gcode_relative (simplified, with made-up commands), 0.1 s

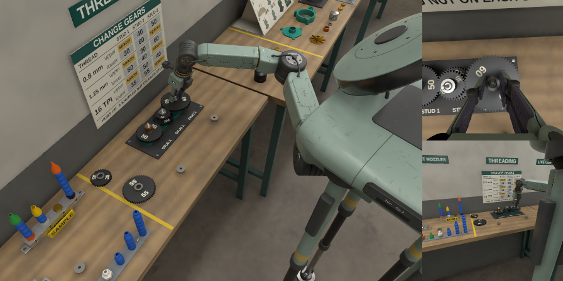R 845 43 81, 31 7 -95, 23 -97 0, 28. Base. Camera -24 648 1015, 48 -44 -76, -68 -73 0

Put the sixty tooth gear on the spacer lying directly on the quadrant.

G91 G1 X0.0 Y0.0 Z0.0 A0.0 B0.0 C0.0 S37.9
